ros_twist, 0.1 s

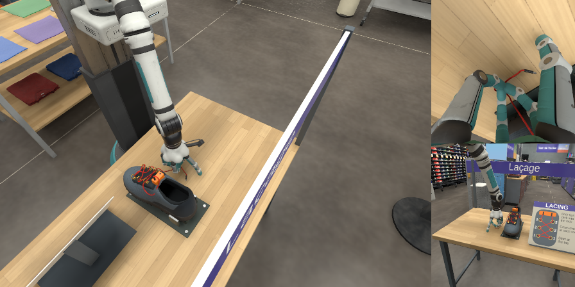R 579 -187 23, 0 0 -100, 3 -100 0, 0, tips 0 -7 136, 89 -29 145, 6 4 136, -6 3 136, -89 -29 145. Base. Camera 1028 -482 849, -39 46 -80, 76 65 0

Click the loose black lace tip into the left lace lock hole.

twist: {linear: {x: -0.031, y: 0.058, z: -0.005}, angular: {x: 0.00, y: 0.00, z: 0.20}}
gripper: {position: 0.000}
thumb: {thumb_x: 0.000, thumb_y: 0.000, thumb_z: 0.000}
index: {index_x: 0.000, index_y: 0.000, index_z: 0.000}
middle: {middle_x: 0.000, middle_y: 0.000, middle_z: 0.000}
ring: {ring_x: 0.000, ring_y: 0.000, ring_z: 0.000}
little: {little_x: 0.000, little_y: 0.000, little_z: 0.000}
cmd_vel: {linear: {x: 0.000, y: 0.000}, angular: {z: 0.00}}
